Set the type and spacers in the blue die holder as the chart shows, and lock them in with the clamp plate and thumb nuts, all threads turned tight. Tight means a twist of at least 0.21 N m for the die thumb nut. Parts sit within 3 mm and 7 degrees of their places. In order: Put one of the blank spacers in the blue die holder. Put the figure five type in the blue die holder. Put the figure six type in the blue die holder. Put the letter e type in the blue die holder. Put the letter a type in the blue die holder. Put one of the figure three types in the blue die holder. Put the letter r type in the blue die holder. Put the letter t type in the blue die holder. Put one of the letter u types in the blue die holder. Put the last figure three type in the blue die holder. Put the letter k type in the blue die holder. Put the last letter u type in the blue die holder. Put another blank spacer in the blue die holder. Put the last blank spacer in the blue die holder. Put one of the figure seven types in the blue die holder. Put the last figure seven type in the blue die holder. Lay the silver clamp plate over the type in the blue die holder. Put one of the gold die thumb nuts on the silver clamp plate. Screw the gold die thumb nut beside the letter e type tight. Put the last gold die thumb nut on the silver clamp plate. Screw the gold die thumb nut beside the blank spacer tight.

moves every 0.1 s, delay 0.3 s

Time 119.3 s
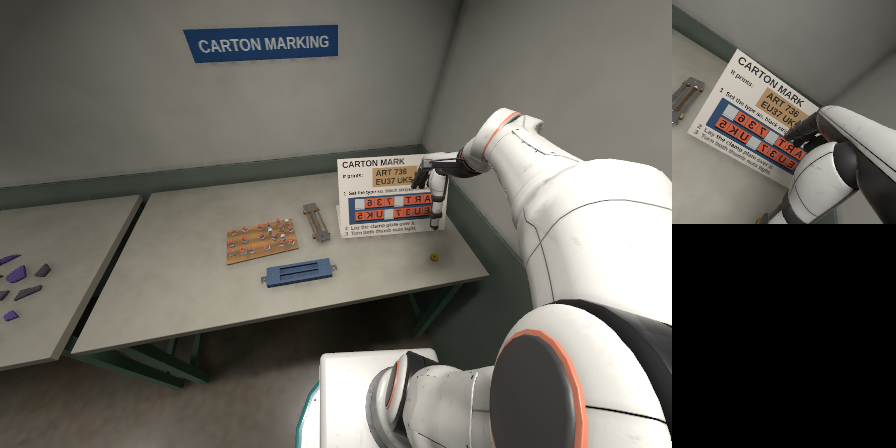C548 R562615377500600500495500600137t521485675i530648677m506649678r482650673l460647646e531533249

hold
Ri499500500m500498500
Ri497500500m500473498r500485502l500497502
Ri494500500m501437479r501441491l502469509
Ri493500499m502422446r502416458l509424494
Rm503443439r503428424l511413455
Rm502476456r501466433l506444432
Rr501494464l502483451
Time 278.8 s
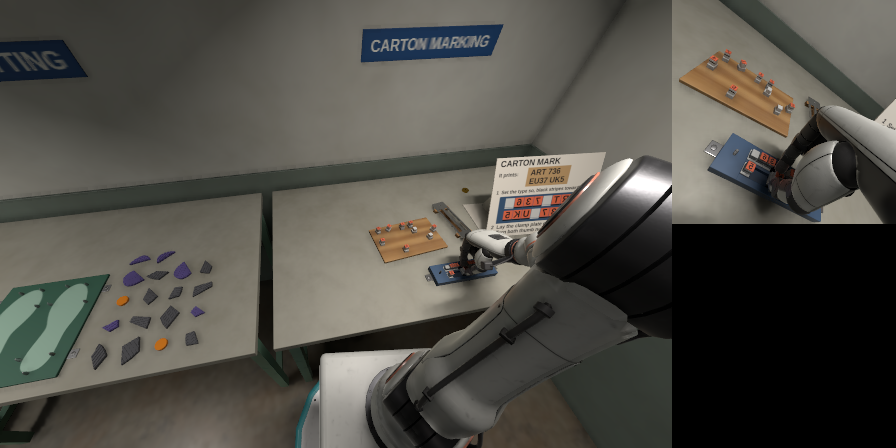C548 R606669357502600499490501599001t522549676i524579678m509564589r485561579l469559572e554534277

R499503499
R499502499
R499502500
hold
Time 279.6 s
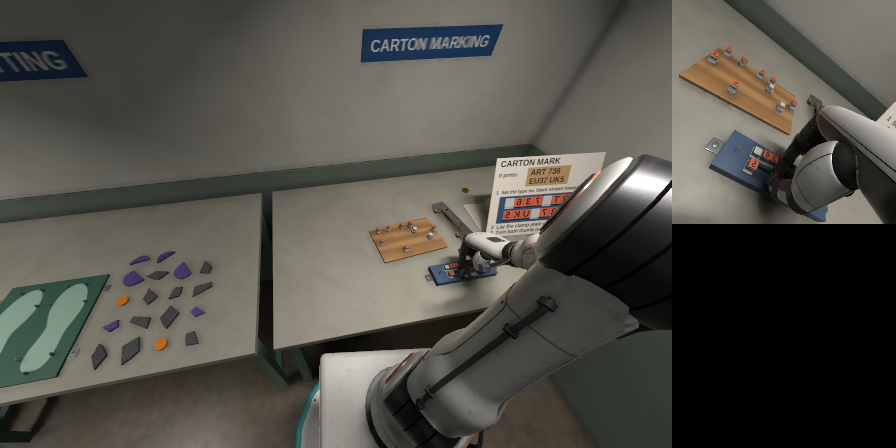C548 R606672357502600499490501599001t522549676i524579678m509564589r485561579l469559572e556535278

Rt500499500i500501499l500500501
Rt500498500i500502500l501500500
Rl501500500
hold
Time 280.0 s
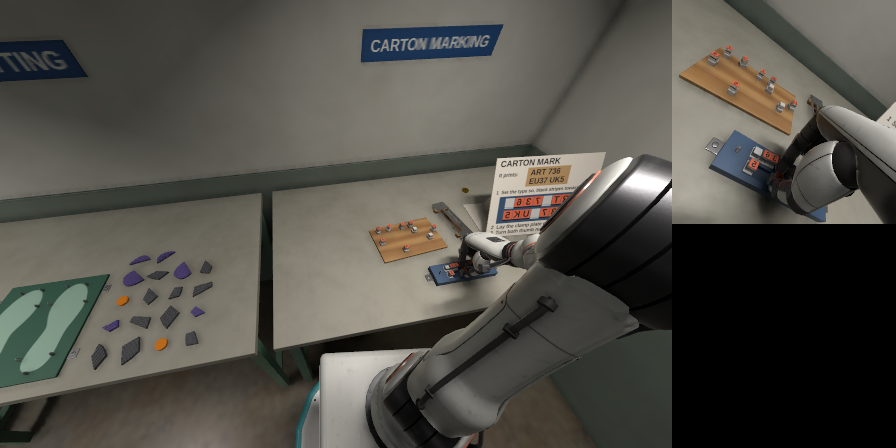C547 R606672358502600499490501599002t522548676i523579678m509564589r485561579l469559572e556535278

Ri500501500
hold
hold
Rr501500500l499500500
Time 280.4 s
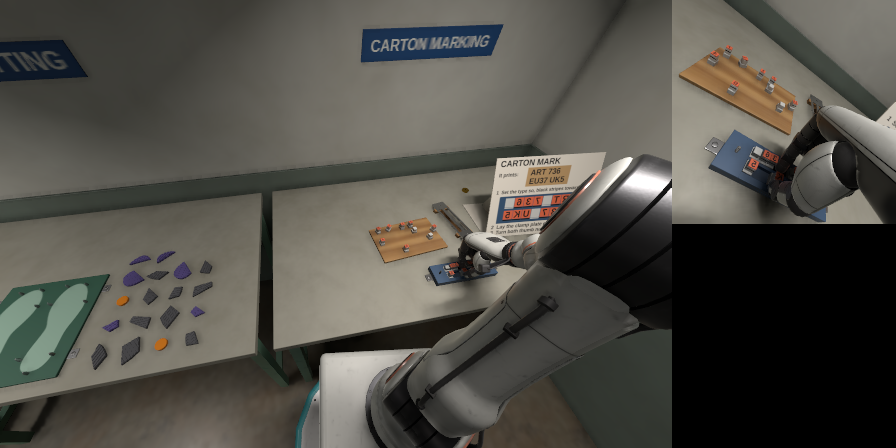C548 R606672358502600499490501599005t522547676i523581678m509564589r485561579l469559572e556535278

R499499499
R499493499
R499486501t500498500i499504500m500500503r500499502l501499503
R497476514500496500500t500492500i499511500m500499507r500496505
R493470529500492500500t500487500i498516500m500496508r500497509l502497508
R489474545500490501500i499515501m499498509r500499506l501499504
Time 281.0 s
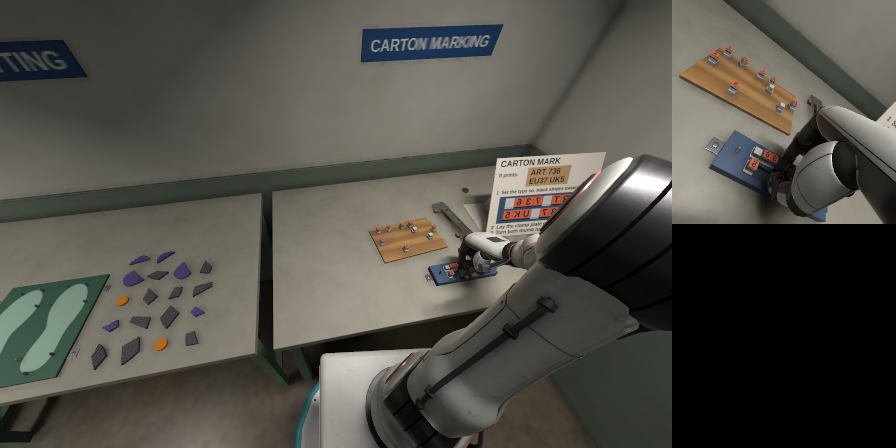C548 R606670357502600499490501599005t522547676i523582677m509564589r486561579l467559572e555534277

R486484555500488501500t500493500m499502506r500499504l502497505
R485493560501487501500m499502505r500500503l501498504
R484499562501487502500m500500503
R485507558502488502500m500500503r500500503
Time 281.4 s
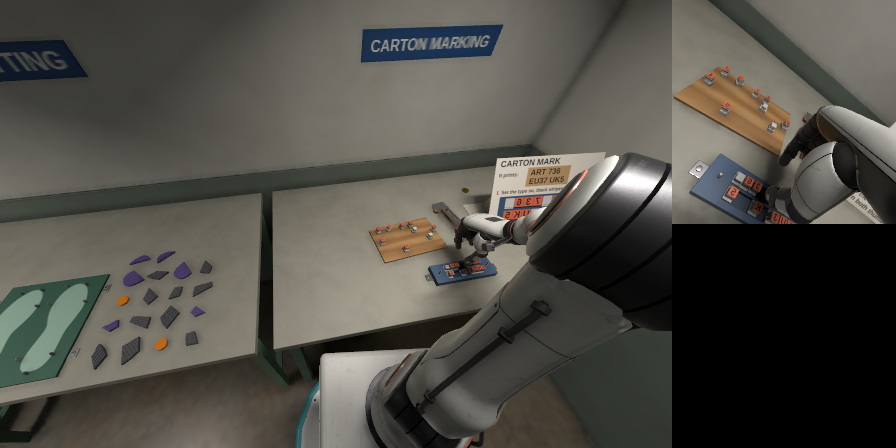C547 R603660370502600500480501598022t522535676i522597678m509561598r486558587l469557579e554535280

R487513549502489501500m500500503r499500503l500501502
R491515533502492501500
R496514518503495501500r500500502
R499509507m500500501
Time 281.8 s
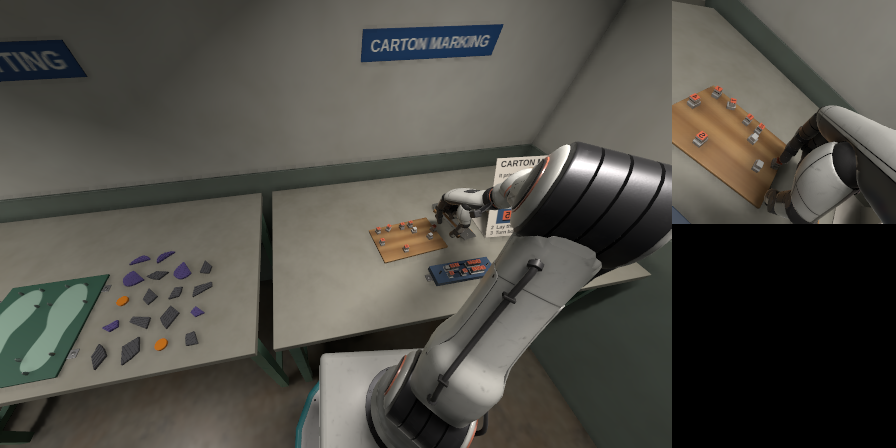C548 R596660396500600499461501592028t521533676i522601678m509562603r486558591l470555583e562542296

R500503501502500500500
hold
hold
hold
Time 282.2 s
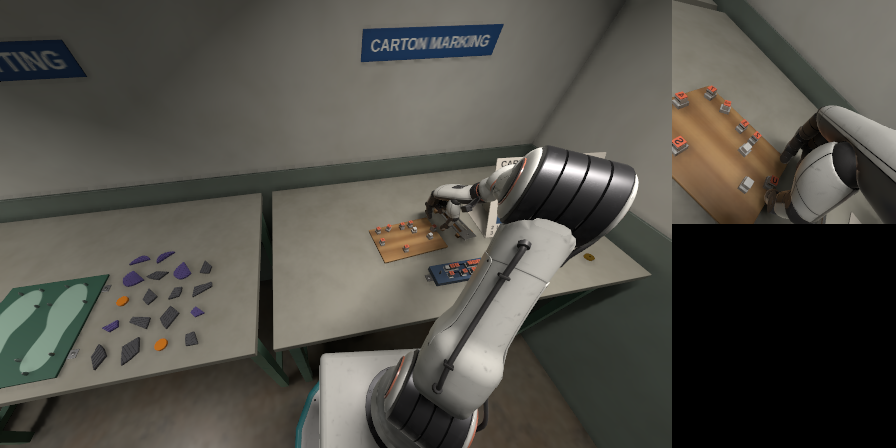C548 R594666406499600500453500588028t521533676i522601678m509562605r486557593l469555584e566548305

hold
R500498498
hold
hold
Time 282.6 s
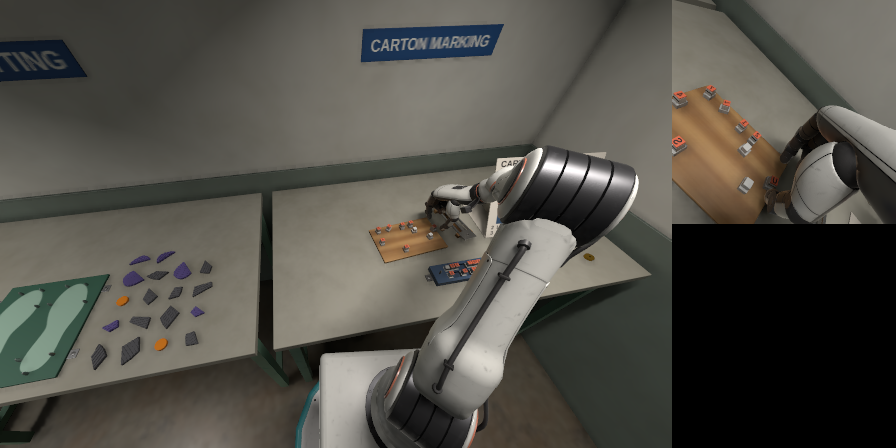C548 R594666406499600501453499588028t521533676i522601678m509562605r486557593l470555584e566548305

hold
R501501501t500505500i499494499
R502503503t500510500i500488500
R501504502t500511500
R500504500t500503499i500497499m500500499
